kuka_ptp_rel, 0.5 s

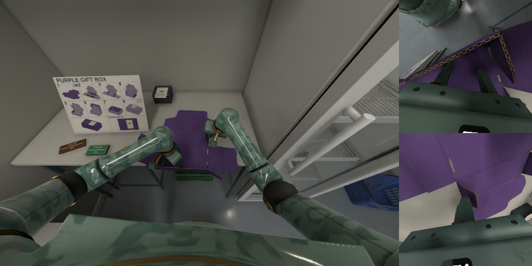R joints 34 -3 -31 77 48 -97 64, 529 -9 920, 30 28 -91, -1 96 29, 0. L joints 31 31 -54 104 74 -109 47, 392 153 876, 8 -7 -99, 64 77 0, 56. Torso joints 435. Base. Head 5 52. Camera 109 6 1466, 62 6 -78, 9 -100 0

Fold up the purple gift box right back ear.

R: PTP_REL {A1 -15.45, A2 10.14, A3 3.89, A4 27.21, A5 7.78, A6 -12.17, A7 6.40}
L: GRIP(56.5)
